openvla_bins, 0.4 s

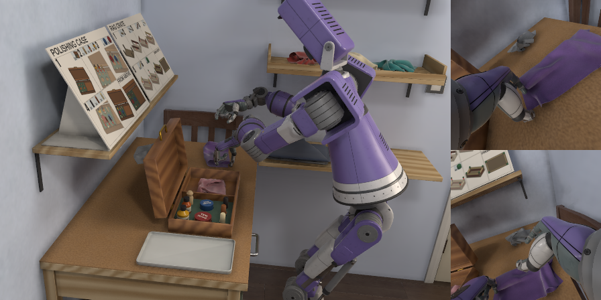R -11 -141 2014, -44 79 -44, -89 -30 35, 29, tips 15 17 124, 15 77 125, 6 43 74, -10 40 66. L -7 59 1920, -7 92 39, 100 8 -1, 28, tips 14 -17 124, 15 -76 125, 6 -44 74, -10 -40 66. Base. Camera 826, 5 -92 -39

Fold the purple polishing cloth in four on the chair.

128 128 128 128 128 128 75 128 128 128 128 128 128 128 128 128 128 128 128 128 128 128 128 128 128 0 129 114 125 130 142 125 128 128 124 128 128 124 128 128 128
